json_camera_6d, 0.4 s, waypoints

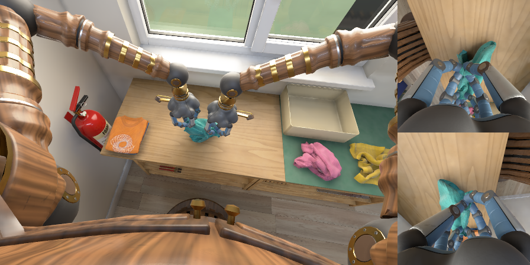R 85 -18 827, -9 49 87, -86 41 -32, 0, tips 0 5 177, 15 -1 175, 5 24 179, -22 2 175. L -53 -48 842, 8 52 85, -54 -70 48, 4, tips 0 11 180, 14 -3 174, 0 -12 179, -18 -2 177. Base. Camera 1711, 0 -47 -88
{"right": {"position": [0.085, -0.018, 0.827], "rotation": [0.508, 0.771, -0.384, -0.857, 0.407, -0.315], "gripper": 0.000, "thumb": [0.000, 0.005, 0.177], "index": [0.015, -0.001, 0.175], "middle": [0.005, 0.024, 0.179], "ring": [-0.022, 0.002, 0.175]}, "left": {"position": [-0.053, -0.048, 0.842], "rotation": [-0.840, 0.494, -0.224, -0.537, -0.696, 0.476], "gripper": 0.004, "thumb": [0.000, 0.011, 0.180], "index": [0.014, -0.003, 0.174], "middle": [0.000, -0.012, 0.179], "ring": [-0.018, -0.002, 0.177]}, "base": [0.000, 0.000, 0.000]}

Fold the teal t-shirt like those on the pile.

{"right": {"position": [0.064, 0.015, 0.833], "rotation": [0.507, 0.778, -0.370, -0.858, 0.413, -0.306], "gripper": 0.000, "thumb": [0.000, 0.011, 0.173], "index": [0.006, 0.000, 0.170], "middle": [0.000, 0.006, 0.169], "ring": [-0.012, 0.000, 0.170]}, "left": {"position": [-0.074, -0.016, 0.847], "rotation": [-0.839, 0.500, -0.213, -0.538, -0.705, 0.463], "gripper": 0.000, "thumb": [0.000, -0.004, 0.171], "index": [0.007, 0.000, 0.170], "middle": [0.000, 0.005, 0.168], "ring": [-0.004, 0.000, 0.170]}, "base": [0.000, 0.000, 0.000]}
